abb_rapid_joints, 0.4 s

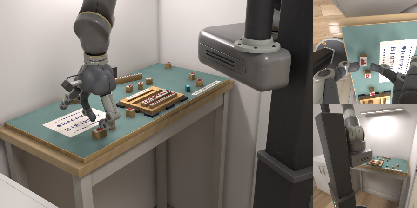R joints -70 41 -8 121 3 18 34, 283 401 919, 8 2 -100, 94 32 8, 26, tips 0 -26 158, 30 125 157, 0 23 160, -30 125 157. Torso joints 902. Base. Camera -675 661 1387, 84 -38 -39, -42 -91 -1
MoveAbsJ [-70.4,40.8,-8.3,121.1,2.8,17.7,34.0], vmax, fine, tool0;
g_MoveTo 25.5;
Set_thumb [0.0,-25.5,157.8];
Set_index [30.3,124.7,157.0];
Set_middle [0.0,23.3,159.8];
Set_ring [-30.3,124.6,156.7];
Set_torso [901.5];
Set_base [0.0,0.0,0.0];

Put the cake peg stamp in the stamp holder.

MoveAbsJ [-70.0,42.7,-7.7,121.1,3.6,15.4,34.5], vmax, fine, tool0;
g_MoveTo 25.9;
Set_thumb [0.0,-26.2,158.2];
Set_index [30.3,124.4,157.3];
Set_middle [0.0,23.4,159.7];
Set_ring [-30.3,124.5,156.9];
